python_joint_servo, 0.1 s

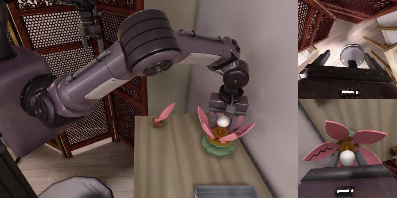R joints -18 131 -7 87 -55 41 -96, 452 -543 105, 7 3 -100, -38 93 0, 50. L joints 150 22 -131 95 -75 52 150, 479 146 237, 0 0 -100, 0 -100 0, 110. Torso joints 545. Base. Camera -110 -655 577, 65 51 -57, 60 -80 -3
right.servo_j([-0.319, 2.292, -0.128, 1.519, -0.964, 0.713, -1.681])
right.gripper.move(0.050)
left.servo_j([2.610, 0.378, -2.283, 1.662, -1.301, 0.908, 2.625])
left.gripper.move(0.110)
torso.move(0.545)
base.move(0.000, 0.000, 0.000)

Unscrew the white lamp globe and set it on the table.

right.servo_j([-0.313, 2.233, -0.052, 1.521, -1.072, 0.624, -1.253])
